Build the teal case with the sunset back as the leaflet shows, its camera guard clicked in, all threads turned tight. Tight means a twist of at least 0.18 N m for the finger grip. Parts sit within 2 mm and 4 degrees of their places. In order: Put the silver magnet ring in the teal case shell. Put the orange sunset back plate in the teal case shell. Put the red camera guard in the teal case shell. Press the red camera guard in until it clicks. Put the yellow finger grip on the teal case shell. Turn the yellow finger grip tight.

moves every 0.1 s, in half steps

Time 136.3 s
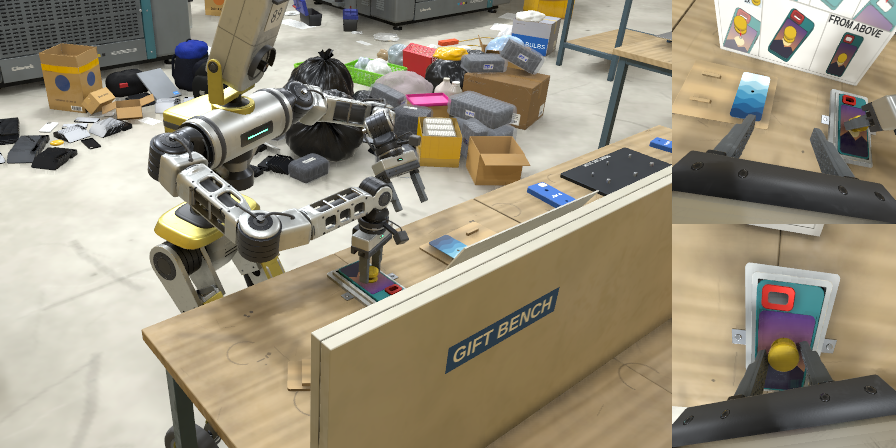C530 R525727578500600500455499411044e466676537 L553702620540577450422500438077e534681716

R500500500500394500500
R500500500500392500500
R500500500500392502500
R500500500500392502500
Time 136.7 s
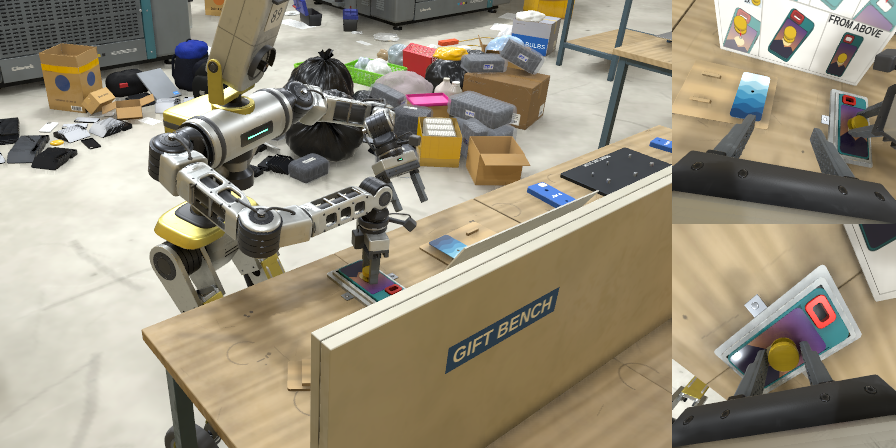C530 R525727578500600499534499406044e467673536 L553702620540577450422500438077e534681716

R500500500502392500500
R500500500502392500500
R500498500500394500500
R500498500500394500500
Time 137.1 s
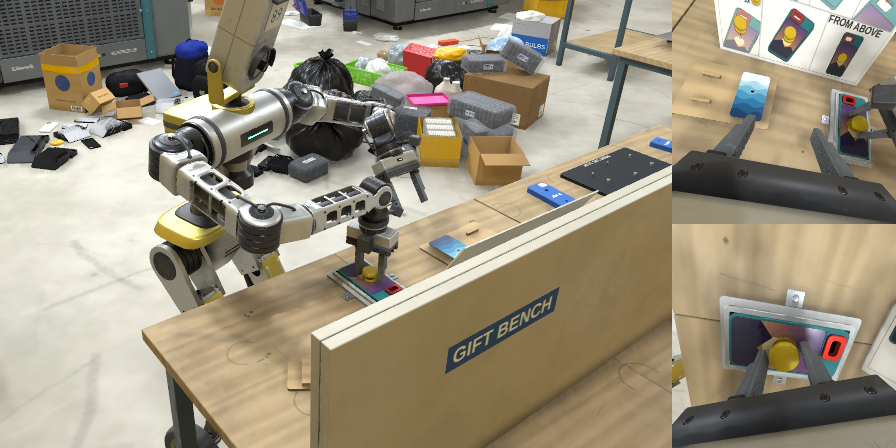C530 R525727578500600500592500460044e467671536 L553702620540577450422500438077e534681716

R500500500500392500500
R500500498500392500500
R500500500500392500500
R500500500500392500500
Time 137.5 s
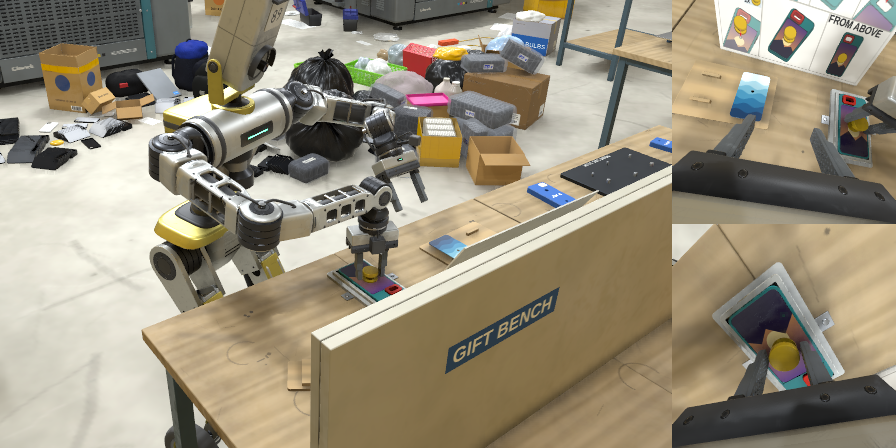C530 R525727578500600500592500539044e467669535 L553702620540577450422500438077e534681716

R500500500500392502500
R500500500500394502500
R500500500500394500500
R500500500500392500500
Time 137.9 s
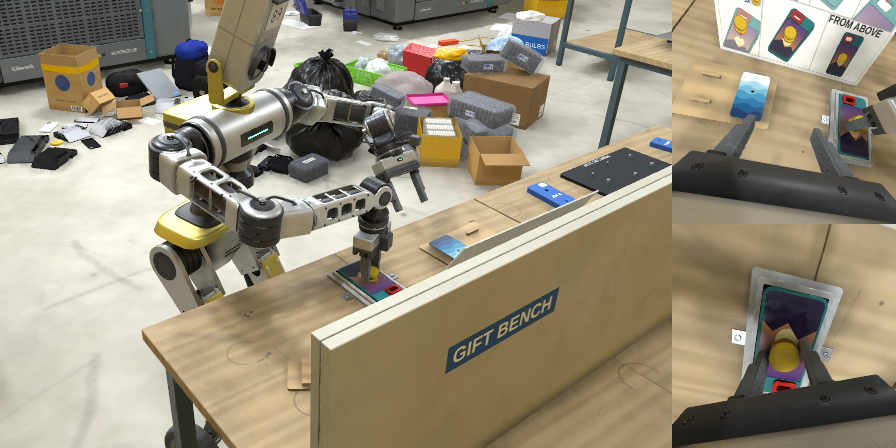C530 R525727578500600499535500594044e467667535 L553702620540577450422500438077e534681716

R500500500500392500500
R500500500500400500500
R500500500500438502500
R500500500500478502500
